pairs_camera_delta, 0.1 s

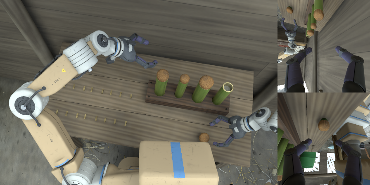R 324 175 1235, -62 33 71, 8 93 -36, 67, tips 0 -42 146, 0 41 146. L 38 -141 1008, 70 0 72, -34 -88 33, 67, tips 0 42 146, 0 -41 146. Base. Camera 2091, 0 -35 -94

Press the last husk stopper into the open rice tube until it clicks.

R: position x=+1 y=+6 z=+17 rotation rx=+0.6 ry=+0.2 rz=-0.4 grip=+1 thumb thumb_x=+0 thumb_y=+0 thumb_z=+0 index index_x=+0 index_y=+0 index_z=+0 | L: position x=+0 y=+0 z=+0 rotation rx=+0.0 ry=+0.0 rz=+0.0 grip=+1 thumb thumb_x=+0 thumb_y=+0 thumb_z=+0 index index_x=+0 index_y=-1 index_z=+0 | base forward=+0 left=+0 turn_left=+0.0
